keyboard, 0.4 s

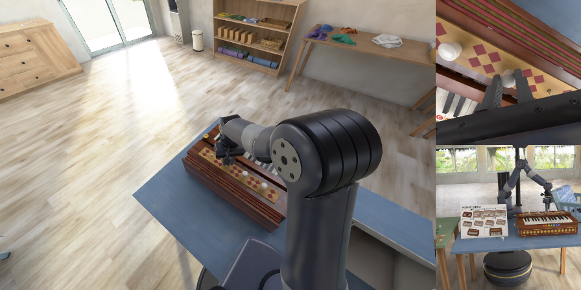R 45 593 379, 0 100 0, -99 0 -14, 22. Base. Camera 775, 0 78 63, 100 0 0

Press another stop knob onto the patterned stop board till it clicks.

> f9 s1 x22
